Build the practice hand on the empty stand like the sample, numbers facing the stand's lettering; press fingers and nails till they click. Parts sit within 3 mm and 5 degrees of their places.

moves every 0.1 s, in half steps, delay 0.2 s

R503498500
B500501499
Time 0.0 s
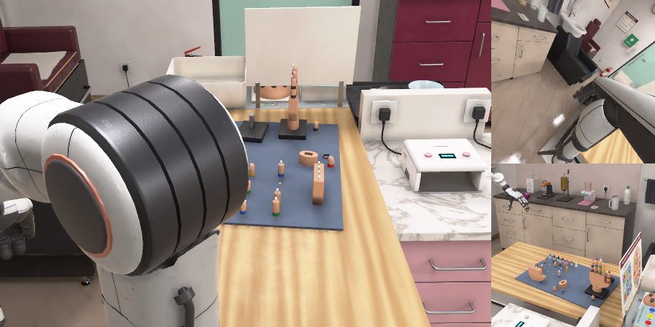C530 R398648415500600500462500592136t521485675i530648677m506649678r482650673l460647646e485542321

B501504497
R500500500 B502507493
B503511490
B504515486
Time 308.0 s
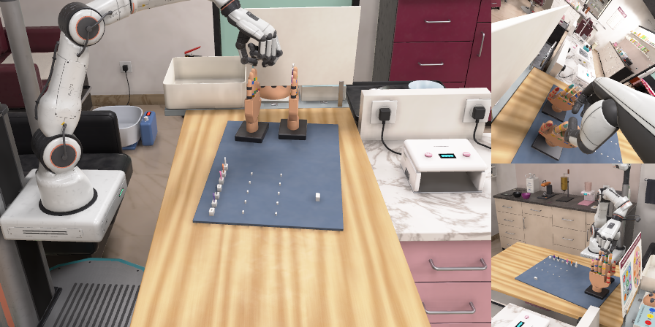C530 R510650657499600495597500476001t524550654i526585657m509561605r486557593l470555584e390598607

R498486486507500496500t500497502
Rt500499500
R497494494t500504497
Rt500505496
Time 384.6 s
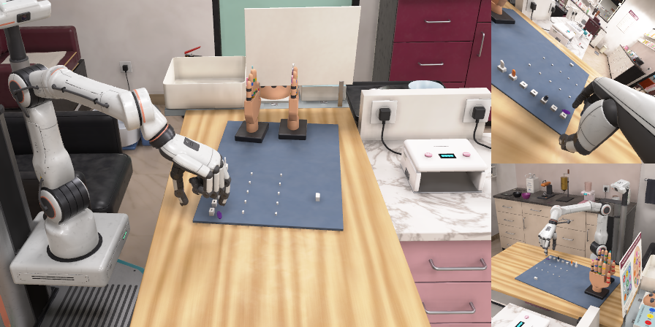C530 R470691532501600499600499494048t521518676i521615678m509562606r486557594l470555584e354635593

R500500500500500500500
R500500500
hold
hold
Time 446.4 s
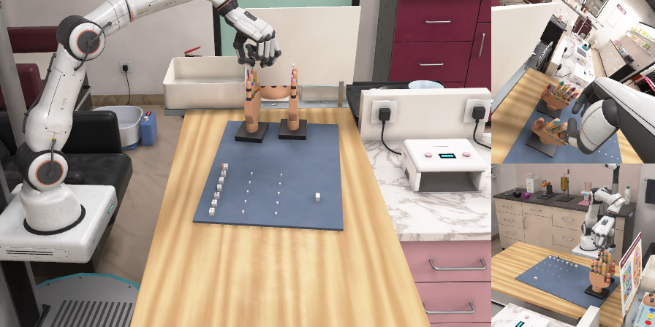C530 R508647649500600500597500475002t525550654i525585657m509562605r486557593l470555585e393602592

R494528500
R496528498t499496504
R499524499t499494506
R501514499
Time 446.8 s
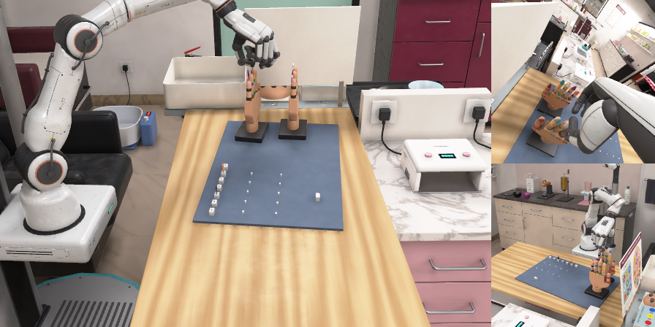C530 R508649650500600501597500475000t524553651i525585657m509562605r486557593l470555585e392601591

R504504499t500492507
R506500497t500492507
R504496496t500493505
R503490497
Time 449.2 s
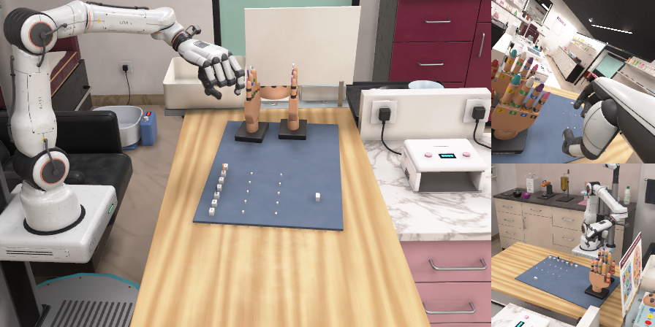C530 R484660622532592476573460444035t522527664i521606665m509562605r486557593l470555585e368593576

R483538481490514495500
R493526490493508498500
R497512497
R499502499
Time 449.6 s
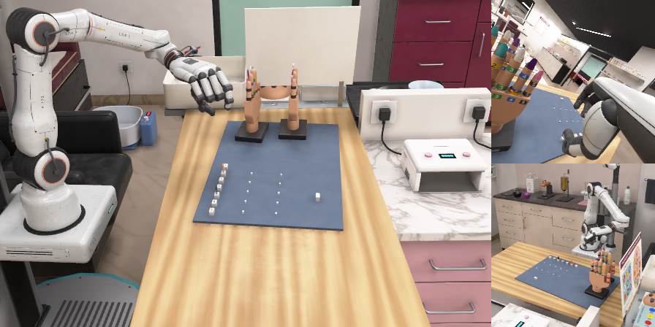C530 R479668616535587466563451440035t522527664i521606665m509562605r486557593l470555585e369593578

R499500499
R499500499500502500500
R499500499
hold
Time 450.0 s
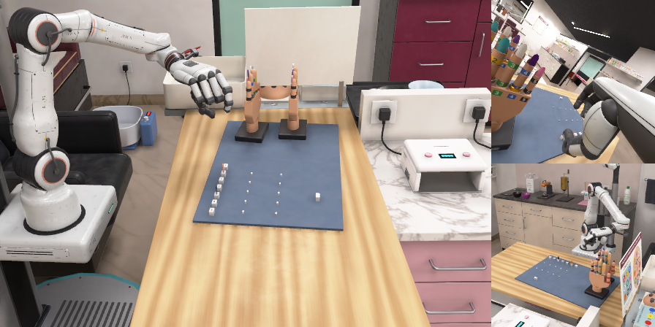C530 R479669616535587465563450440035t522527664i521606665m509562605r486557593l470555585e370593580

hold
hold
R501490499501498501500t502505490i502494491
R504478502501496504500t502511491i502489492
R509462510502492509500t502511493i502489494
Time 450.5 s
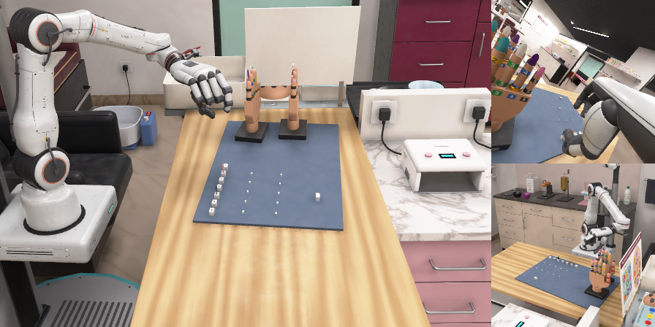C530 R479670616535587465562450440035t522527664i521606665m509562605r486557593l470555585e370593580

R519452521504488513500t501508499i501491499
R529444533505484520500t501504500
R540442545504480523500t500502500i500495500
R545444553504476526500t500502500i500495500
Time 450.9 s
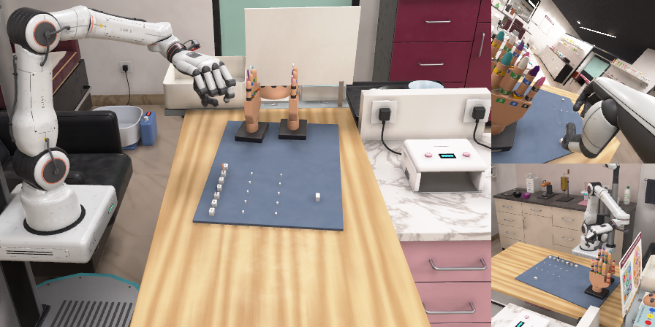C530 R481663619531589468569455443016t524539655i524593657m509562605r486557593l470555585e369593579

R549448558504474526500t500502500
R551452559504476526500t500503500i500498500
R549458558501478526500t500504500
R544466552500480521500t500500499i500498499
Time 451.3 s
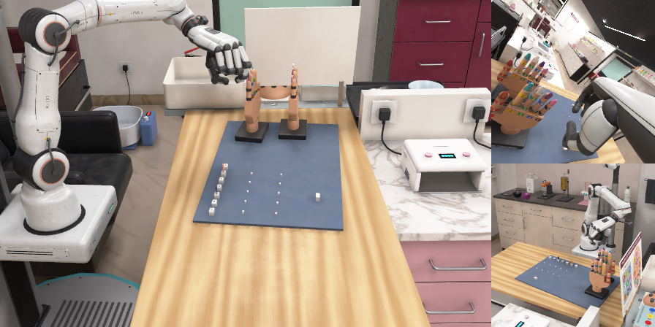C530 R490651631518595474584472454011t524542655i525587657m509562605r486557593l470555585e375595584

R537476544501484516500t501503498i501495498m500500498r500500498l501501498
R524486530502488509500t500501499i500499499m499500501r499500500l501500500
R512496516501492504500t500502501i500502501r500500501
R504498504l500500501
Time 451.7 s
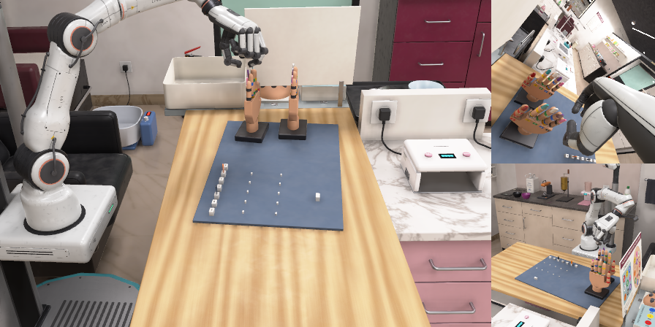C530 R500644642505597475593487467007t524545654i525585656m509562604r486557593l470556584e388601594

hold
hold
hold
hold
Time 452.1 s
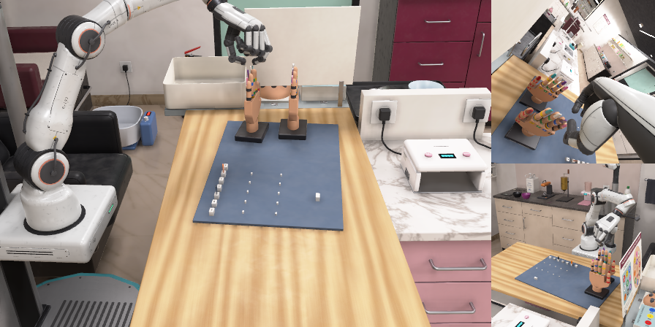C530 R502644645503597475595489470006t524547655i525587657m508562606r486557594l470556585e391603596

hold
hold
R497508500
R497518500
R497520497
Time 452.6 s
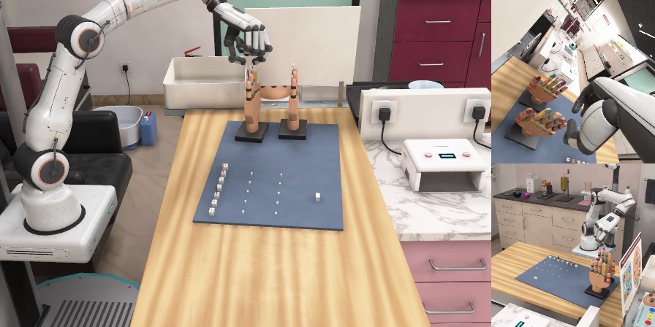C530 R502644645504597476595489470006t524547655i525587657m508562606r486557594l470556585e391603596

R497514497
R497512497
R499510499
R499508499
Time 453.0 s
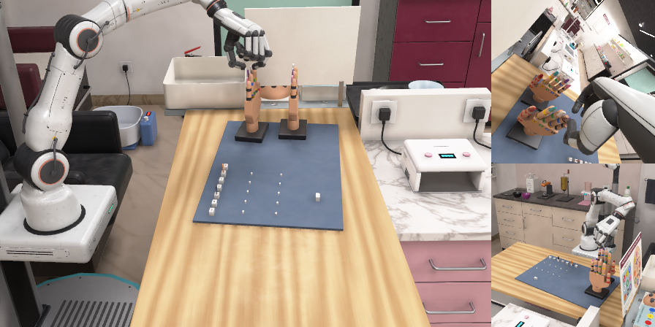C530 R502648645503597476595489470006t524547655i525587657m508562606r486557594l470556585e390602596

R499504499
hold
R497498497
hold
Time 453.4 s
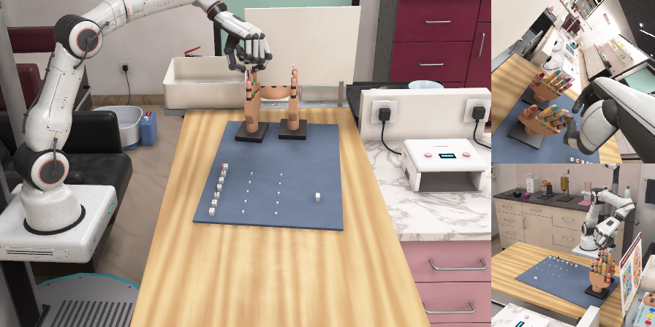C530 R502650645503597476595489470006t524547655i525587657m508562606r486557594l470556585e390602596

hold
Rt500503500i500497500
Rt500506500i500495500
Ri500494500
R499498499t500504500i501494500
Rt500503500i501494500
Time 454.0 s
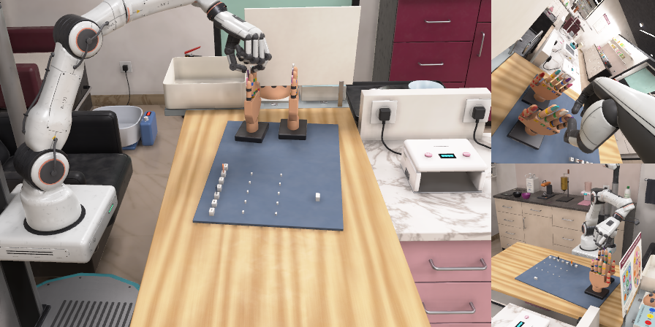C530 R502650645503597476595489470000t524551655i526583657m508561605r486557594l470556585e390602595

Rt500503499i501494499
Rt500504499i500495499
Rt500499499i500499499
Rt500503498i500496497m500500498r500500498l500500498
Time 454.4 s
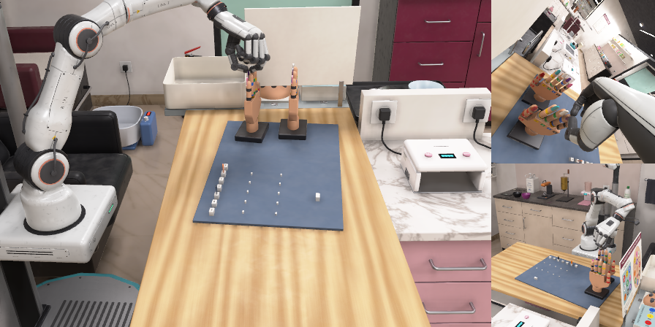C530 R502650645503597476595489470000t525555655i527577657m508561605r486557594l470556585e390602596

Rt501507496i501492495m501500495r500500496l501500496
Rt502510495i502490495r500500496
Rm500500495r500500496l501501496
R497494497t501510496m500500495r500500496l501501496
Rm500500496r500500496
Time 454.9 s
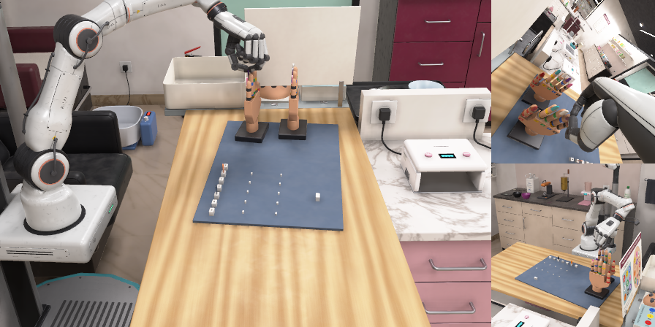C530 R502650645503597476595489470000t525556654i527574656m509561601r486557590l470556581e390602596

R499492499i501491495m500500496r500501496l500501497
R499492499t501510495m500500496r499501496l500501497
R499492499t502511495i502490495m500500496r499501496l500501497
Rm500501496l500501497
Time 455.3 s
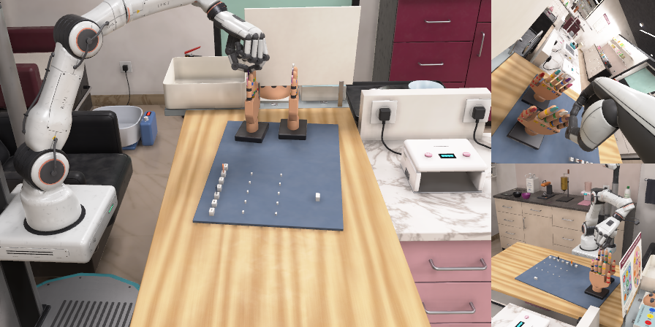C530 R502650645503597476595489470000t524556654i527574656m509562595r487557585l470557577e390602596

Rr500502498
R497496497m500502498r500502498l500501498
hold
Rt501509495i501491495r499502499
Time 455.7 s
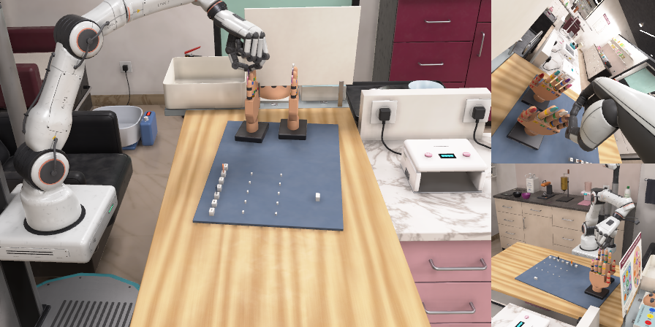C530 R502649645503597476595489470000t525556655i527574657m509563590r486559581l469559573e390602596

R497500497500502500500t501508496i501493496
R499502499t501507496i501494496
R499502501493504501500t501506497i501494497
R499500501484504503500t501505497i501495497
R500502503477502507500
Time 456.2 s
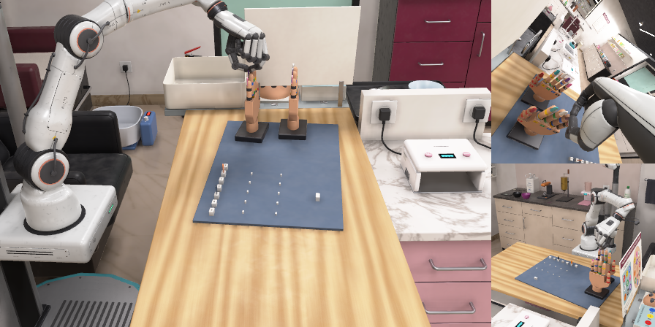C530 R502650645503597475595489469000t524556655i527574657m509564589r485561580l469559572e390603596

R500502503471502507500i501496498
R498502504468502507500t501504498
R497502503467502508500i500496498
R499504501473500508500
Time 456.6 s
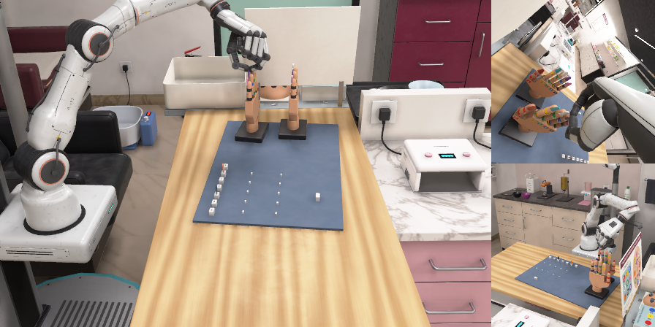C530 R502649644499592461594488469000t524556654i527574657m509564589r485561580l469559572e396608603

R499504501480500507500
R497502500488500505500
hold
R497502497
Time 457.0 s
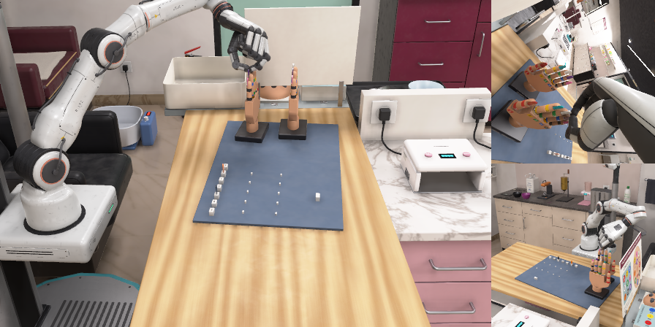C530 R502649644495582444595487471000t524556654i527574657m509564589r485561580l469559572e401617612

hold
Rt501506498i501494497m500500501r500500501l501500501
Rt503514493i503487492m500499503r500500502l501499502
Rt504522488i505480486
Rt504524486i505477484m499500500r500500499
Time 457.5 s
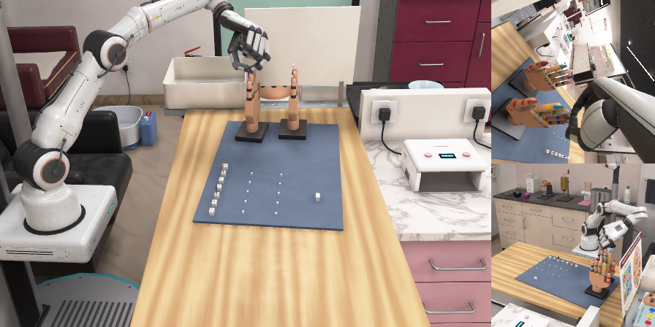C530 R502649644494581442595487472000t524556654i527574657m509564590r486560580l469559573e402618613

Rm500501498l500501499
Rr500501498
hold
Rm499496503
R497502497500500500500m499499507
Rm499499507
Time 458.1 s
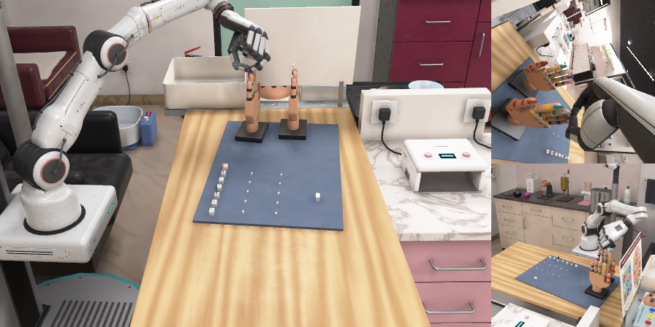C530 R502649644494581442595487471000t524557654i527574657m509564590r486561580l469559573e402618613

Rm499499507
Rm500497505
Rm500497504
Rm500497504
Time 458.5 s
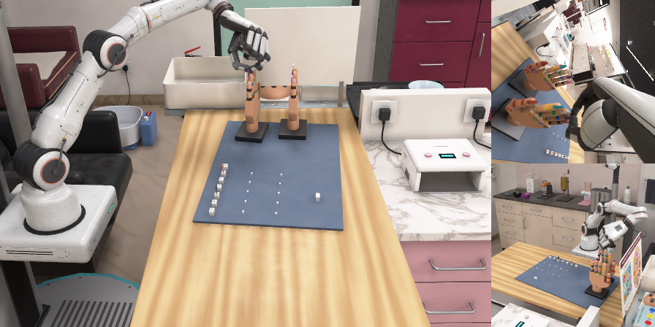C530 R502649644494581442595487471000t524557654i527574657m508561598r486561580l469560573e402618613

hold
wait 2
Rm500500508
Rm500502510
Rm500502509
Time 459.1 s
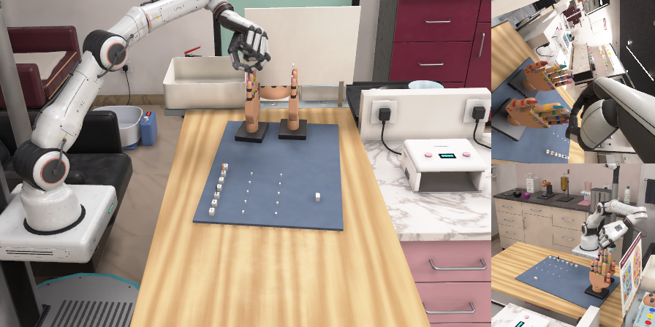C530 R502649644494581442595487471000t524557654i527574657m508556604r486561580l469560573e402618613

Rm500500507
Rm500499506
Rm500499505
Rm500499506
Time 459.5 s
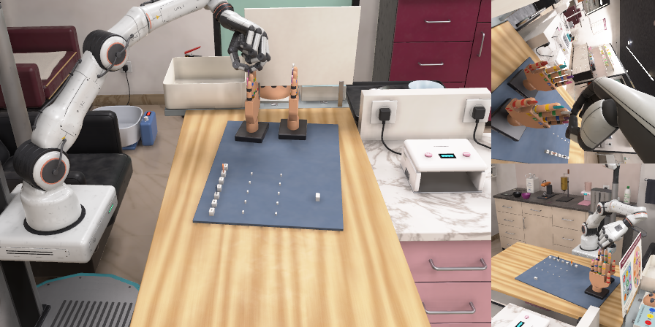C530 R502649644494581442595487471000t524557654i527574657m509556616r486561580l469560573e402618613

hold
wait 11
Rm499499505
hold
Rm500499505
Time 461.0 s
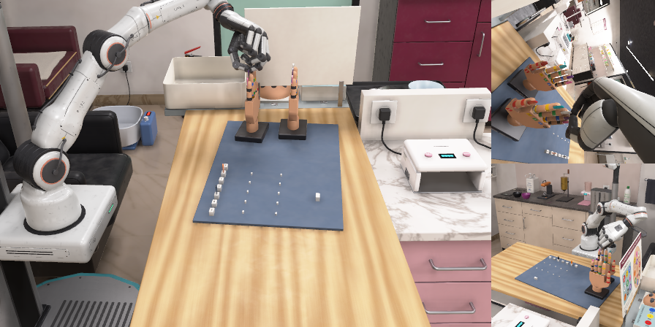C530 R502649644494581442595487472000t524557654i527574657m509555623r486561580l469560573e402618613

Rm500500506
Rm500500506
Rm500500506
hold
hold
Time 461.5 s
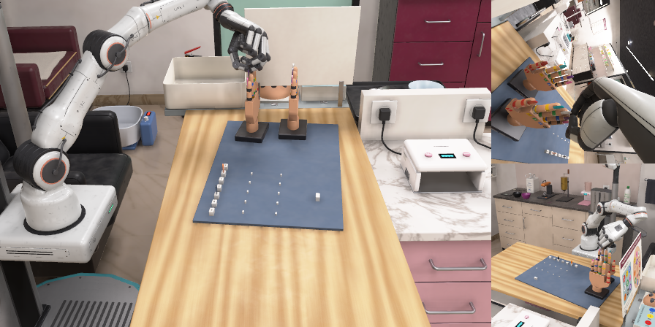C530 R502649644494581442595487472000t524557654i527574657m508553633r486561580l469560573e402618613

hold
Rm499505509
hold
Rm499505508
Rm500504508
hold
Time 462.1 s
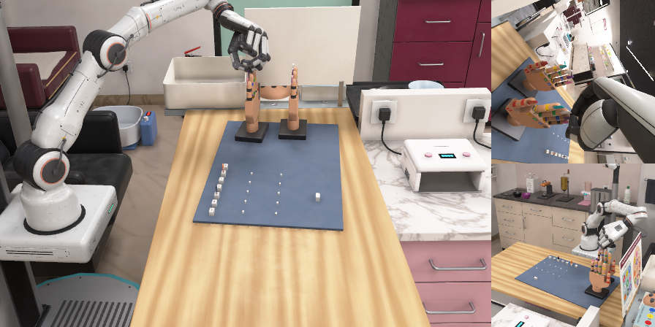C530 R502649644494581442595487472000t524557654i527574657m507556642r486561580l469560573e402618613

Rm500504507
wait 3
Rm499508509
Rm499511511
hold
Rm499512510
Rm499512510
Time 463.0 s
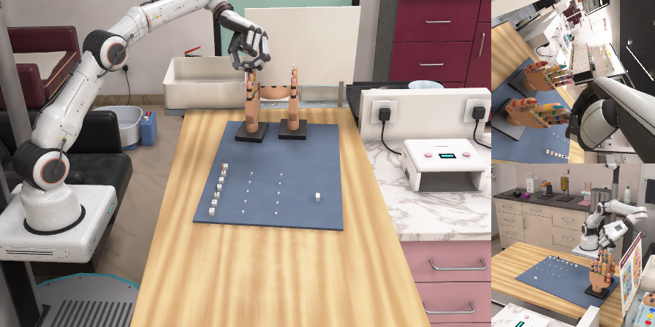C530 R502649644494581442595487472000t525557654i527574657m507561649r486561580l469560573e402618613

Rm499509508
Rm500506506
hold
hold
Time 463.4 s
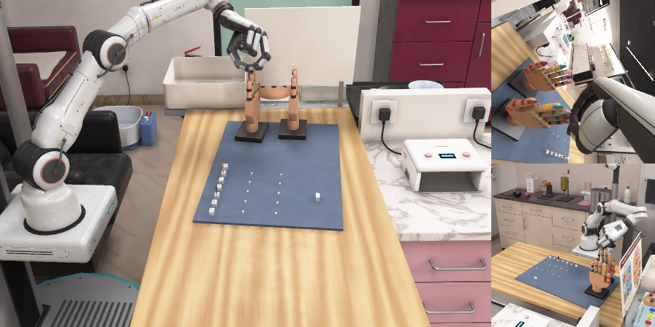C530 R502649644494581442595486472000t524560654i527575658m506574660r486561580l469560573e402618613

hold
Rt495478513i500499500m500502505
Rt495479513
Rt496478513i500501500m500503504
Rt497479509m500504505
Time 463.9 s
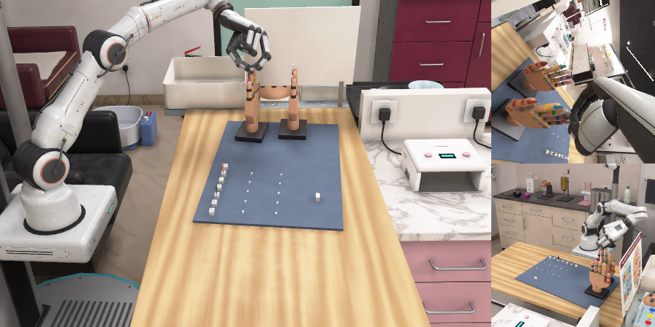C530 R502648644494581442595486472000t523560655i527575659m506578665r486561580l469560573e402618613

Rt497481507
Rt496480506m500503504
Rt496480504m500503504
Rt496480502m500503504
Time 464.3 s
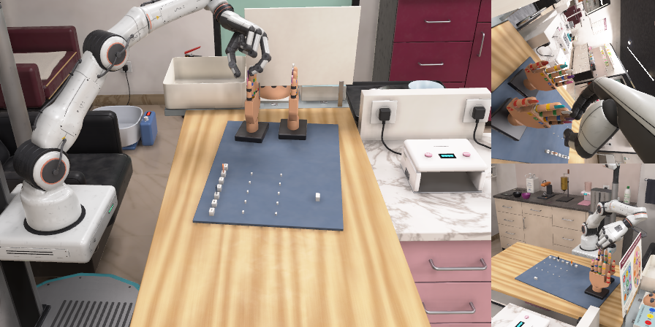C530 R502649644494581442595487472030t517527672i527575658m506583672r486561580l469560573e402618613

Rt496480500m500503503
Rt496480498
Rt497480496
Rt497482495
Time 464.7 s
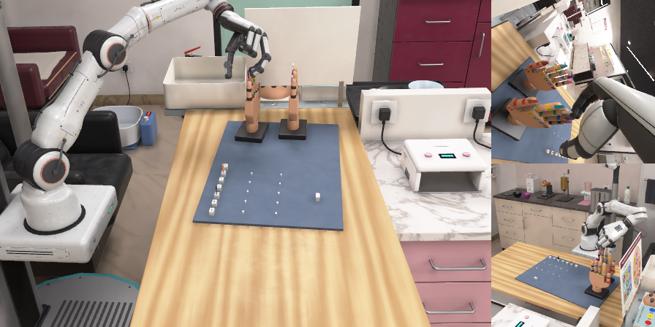C530 R502649644494581442595487472059t512501676i527575658m506588677r486561580l469560573e402618613

hold
R499492499t500497499
R500484497
R500474497t500499500
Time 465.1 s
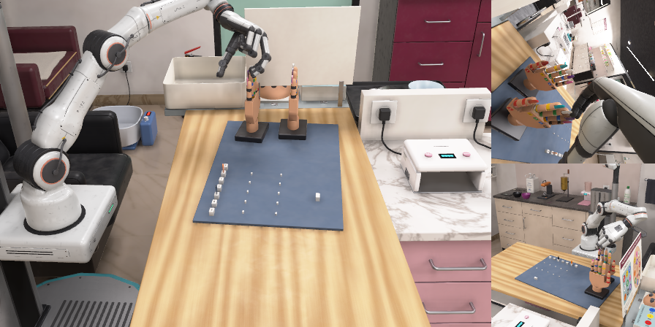C530 R502649644494581442595487472083t508477671i527575658m506588677r486561580l469560573e402618613

R500466497501500499500t500500501
R499464496510498496500t500504502
R499468496517496495500t501507503
R497476494522496494500t501507502
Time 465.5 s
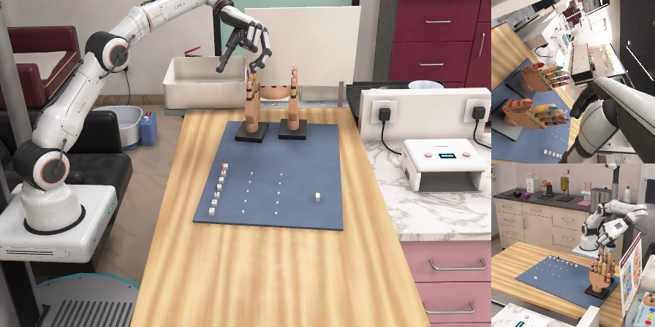C530 R502645644494581442595487471084t508476671i527575658m506588677r486561580l469560573e403619614

R496488496522496494500
R496494496520496493500t500503501
R497494497520496493500t500502501
R497494497519496494500
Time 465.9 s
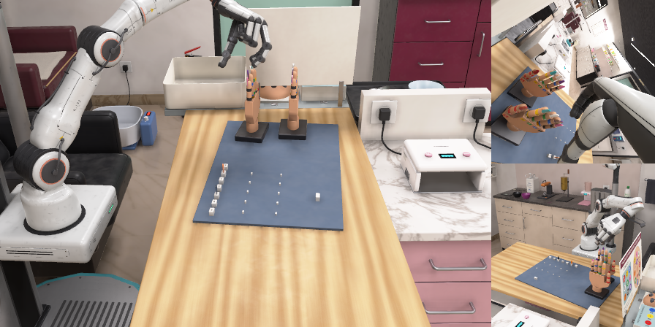C530 R502641644499589454595487472076t509484673i527575658m506588677r486561580l469560573e399612608

R496494496519496494500
R497494494520494493500
R497492494522494494500
R497492494526494493500
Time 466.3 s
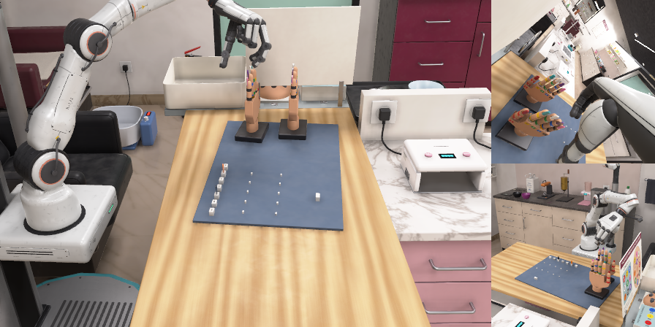C530 R503640645504594467595487473074t509486674i527575658m506588677r486561580l469560573e393606600

R497494494530494492500
R497494494529494490500
R497494494523496493500
R497496497513498496500
